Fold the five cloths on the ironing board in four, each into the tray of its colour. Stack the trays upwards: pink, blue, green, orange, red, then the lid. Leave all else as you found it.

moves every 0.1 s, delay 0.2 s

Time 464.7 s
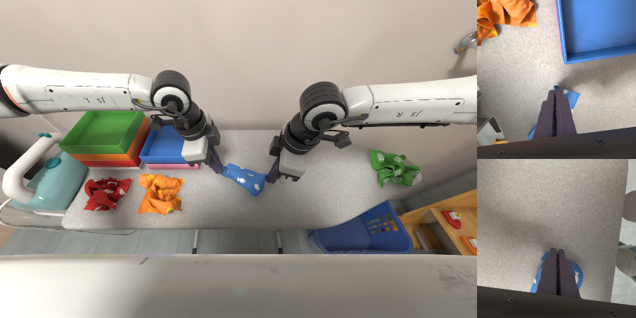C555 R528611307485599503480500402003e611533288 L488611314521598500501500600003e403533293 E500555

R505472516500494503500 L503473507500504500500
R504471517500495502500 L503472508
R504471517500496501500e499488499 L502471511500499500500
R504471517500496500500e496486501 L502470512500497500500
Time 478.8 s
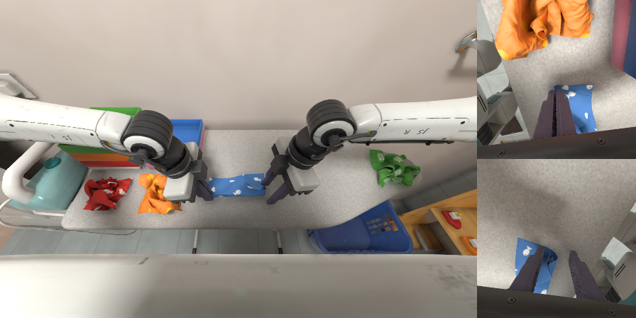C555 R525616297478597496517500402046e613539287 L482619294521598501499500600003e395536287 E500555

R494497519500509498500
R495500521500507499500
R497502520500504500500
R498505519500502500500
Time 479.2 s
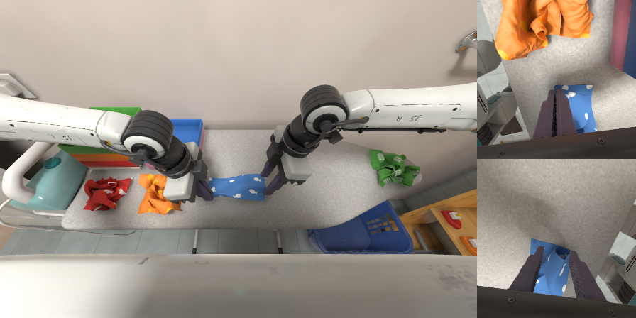C555 R523614304480598499506500400046e609538290 L482619294521598501499500600003e395536287 E500555

R498506518
R499507516
R500506514
R501504508
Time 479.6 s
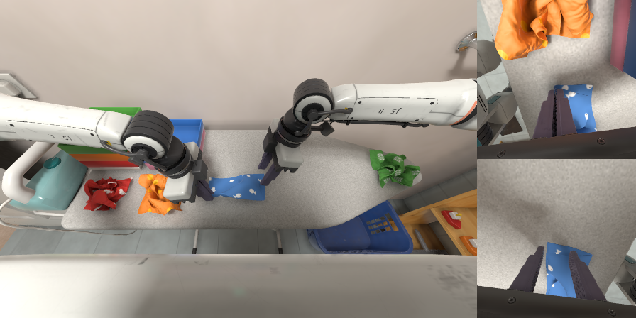C555 R522617313480598499504499400046e607540291 L482619294521598501499500600003e395536287 E500555

hold
R500500500
hold
R500499499500500500496
R498493496500501499500
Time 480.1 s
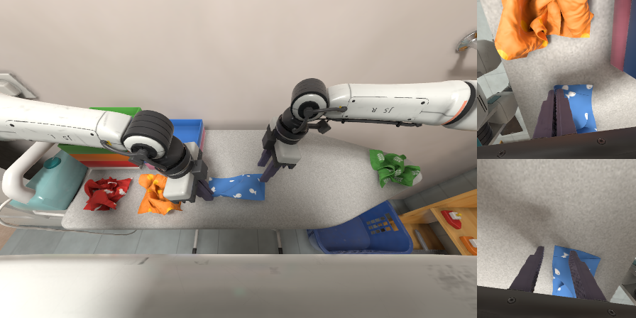C555 R522617314480598499504500400046e606540292 L482619294521598501499500600003e395536287 E500555

R496487492501502499493
R495489487e497490501
R496495482501501499500
R495499477501501499500
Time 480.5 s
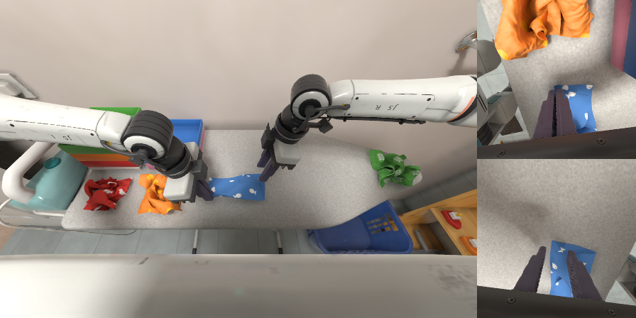C555 R521613311481598500502501400039e606537292 L482619294521598501499500600003e395536287 E500555

R495501473501501499500
R495502472501501499500
R496502475501501500497
R496503482
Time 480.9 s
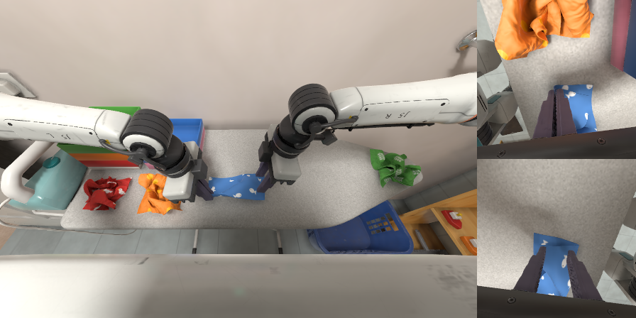C555 R519613300482598503501503400039e605536293 L482618294521598501499500600003e395536287 E500555

R497506490500501500500
R498513495
R498518498
R499512499
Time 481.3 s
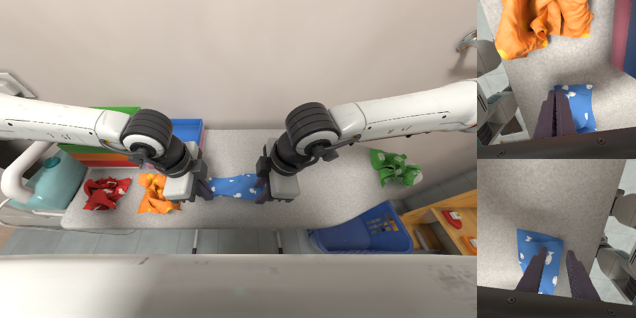C555 R517617294482598504499503400036e603538293 L482618294521598501499500600003e395536287 E500555

R500504500
hold
hold
hold
hold
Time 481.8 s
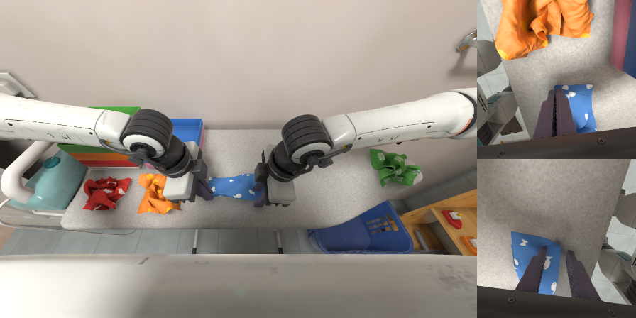C555 R517619294482598503499503400036e603540294 L482618294521598501499500600003e395536287 E500555

R499501500
R499502500
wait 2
R500501500
hold
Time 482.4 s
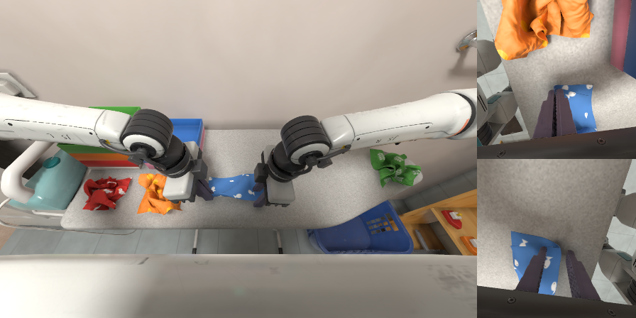C555 R517620294482598504499503400036e603540294 L482618294521598501499500600003e395536287 E500555

hold
hold
R500501500
hold
R500502500
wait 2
R500502500500500500492
R500501502
R500501504501500500484
R500501505
R500501505502500500476
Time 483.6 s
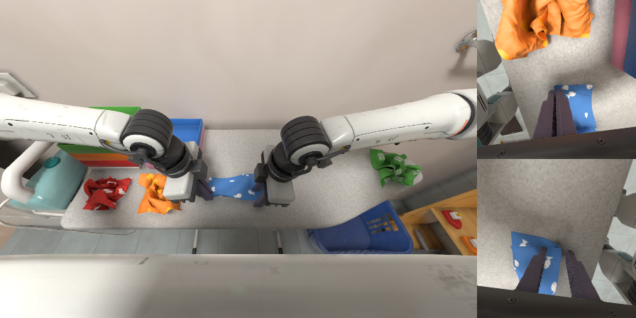C555 R517620295482598504499504400036e603540294 L482618294521598501499500600003e395536287 E500555

R500501504502500500500
R500501504502500500500
hold
R500501502501501500500
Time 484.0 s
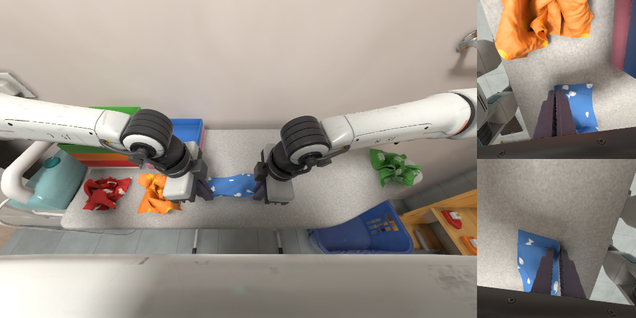C555 R517620297482598507499507400012e603540294 L482618294521598501499500600003e395536287 E500555

hold
hold
R500501501500500500494
R500501501500500500494
R500501501500500500494
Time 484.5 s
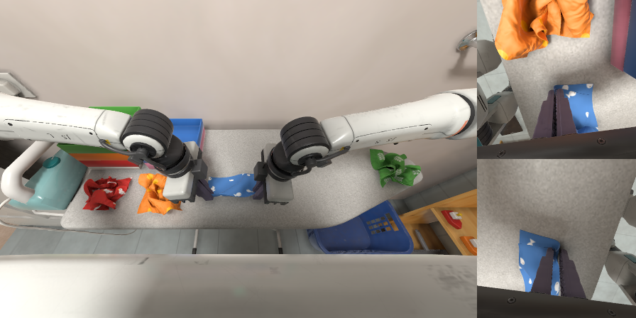C555 R517620297482598508499508400012e602540294 L482618294521598501499500600003e395536287 E500555

R500501501500500500495
hold
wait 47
R502491500498500501500 L500493503500501501500
R503481500496500501500 L501485507
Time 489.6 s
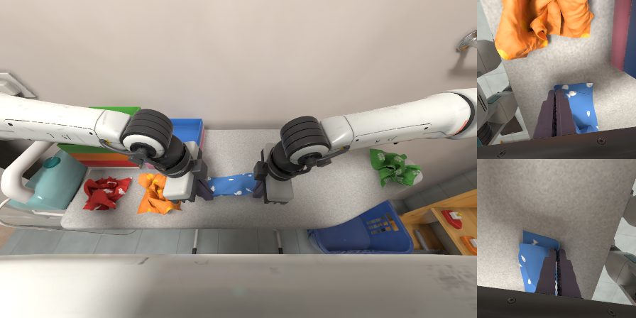C555 R517620297482598508499508400004e602540294 L482618294521598501499500600003e395536287 E500555

R504476501495500502500 L502481510499501500500
R505477502495500502500 L502480511499501500500
R506477507497499501500 L503479513
R508477513 L505478515
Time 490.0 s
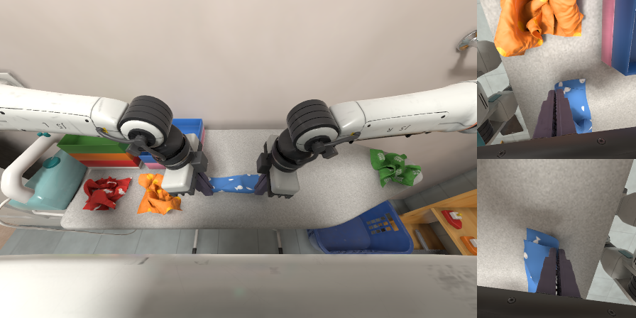C555 R518611298480598501499501400003e607536291 L482611298520598500501500600003e395532287 E500555

R509478518e506487495 L506478518
R511479521 L508479519500499500500
R511482523500499499500 L508482520
R510485524 L508485521
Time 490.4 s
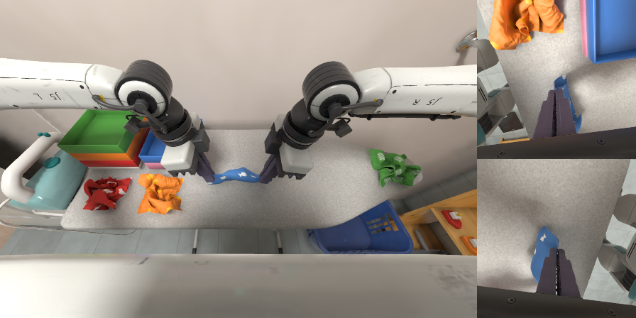C555 R521603304479598500500500400003e609532289 L485603305520598499501500600003e399529289 E500555

R510488524 L507487523
R510490525500500500500 L506490524
R509492525 L506492525
R509494524 L506494525
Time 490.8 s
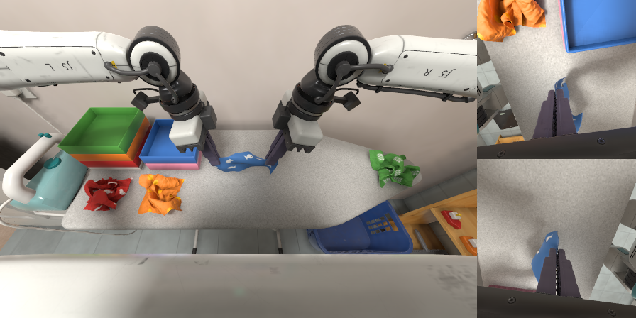C555 R526596315479598500501500400003e610531288 L489596315520598499500501600003e404527292 E500555

R508497524 L505496524e513496506
R507498522 L504498521
R505499513 L502500513
hold
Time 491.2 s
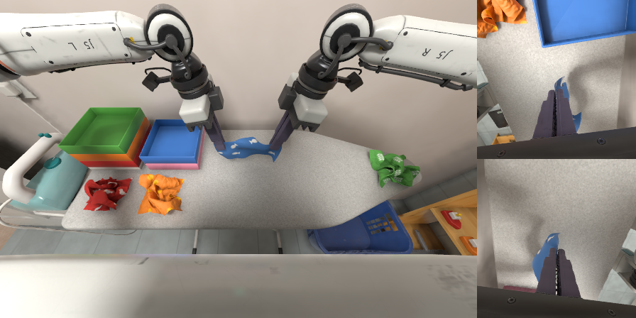C555 R529593325478598500501500400003e609531289 L492593325520598499500501600003e409526295 E500555

hold
hold
hold
hold
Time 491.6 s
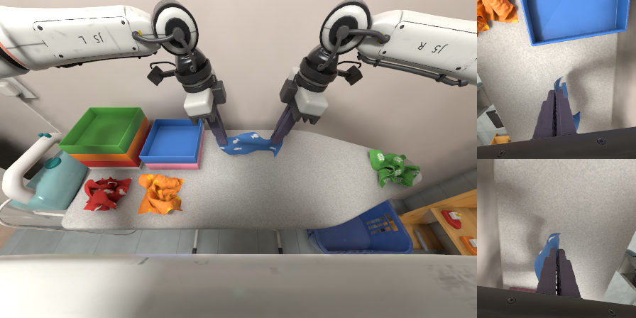C555 R529593327479598500501500400003e609531289 L492593326521598500500500600003e410526295 E500555

hold
hold
hold
hold
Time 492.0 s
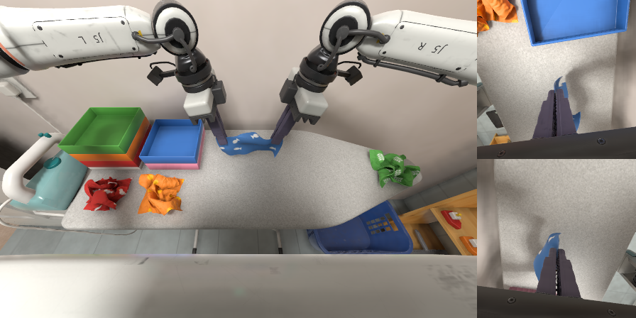C555 R529593327479598500501500400003e609531289 L492593326521598500500500600003e410526295 E500555

hold
hold
hold
hold
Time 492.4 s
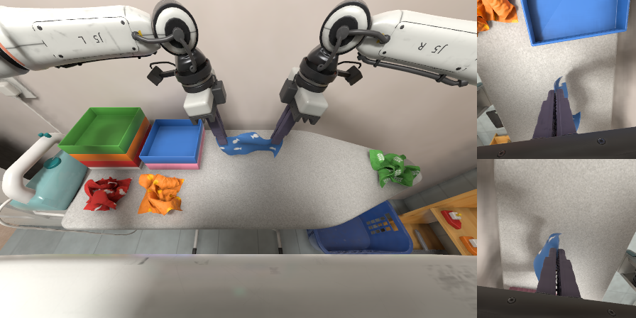C555 R529593327479598500501500400003e609531289 L492593326521598500500500600003e410526295 E500555

hold
hold
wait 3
R501501492 L497501493
R501502485 L497501486
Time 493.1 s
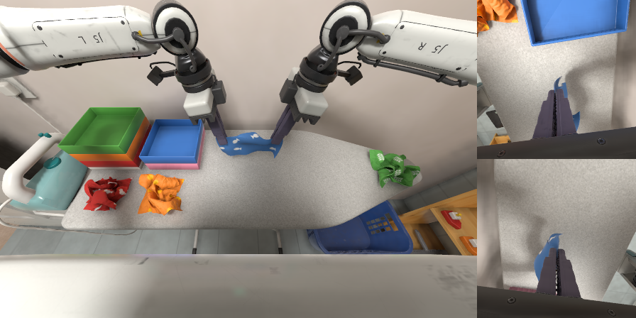C555 R529593326479598500501500400003e609531289 L492594326521598500500500600003e410526295 E500555

R501502482 L497501482
R502502481 L497502481500499500500
R502503479500501498500e507495494 L497502480
R501503478 L497502479
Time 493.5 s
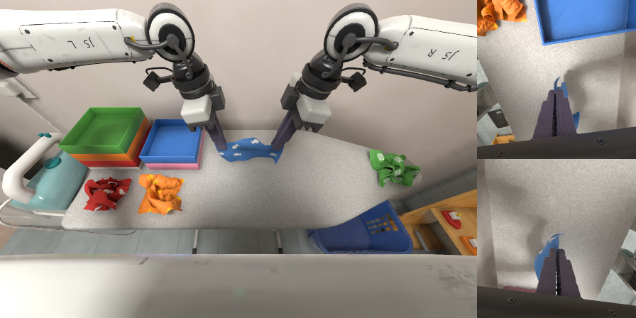C555 R529594318479598500501500400003e611531287 L492594318521598500499500600003e407525294 E500555

R501504477 L497503477
R502505475 L498504475
R501507474 L499507475
R500510477 L499510477
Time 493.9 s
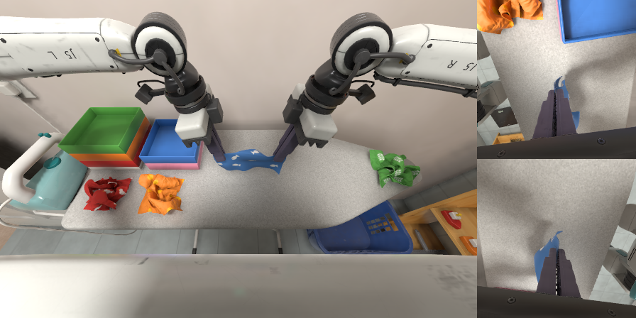C555 R530595310480598500500500400003e614530285 L491595309521598500499500600003e404525292 E500555

R500515488 L499515487500500500500
R501518500 L500518500e502506502
R501520509 L500520509e504506503
R501521514 L499521514
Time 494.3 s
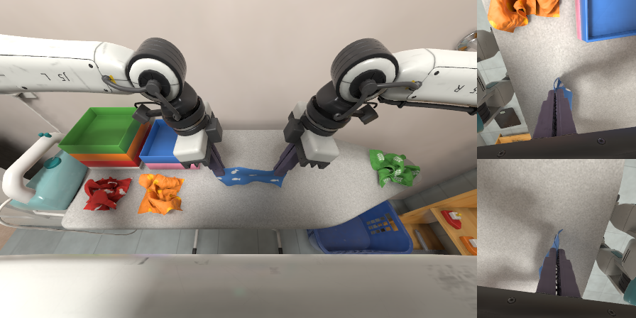C555 R530602305480598500500500400003e616532284 L491602305521598500499500600003e403527292 E500555

R500519517 L499520517
R500517519 L499517520
R500516520 L499516521
R501515520 L499515521
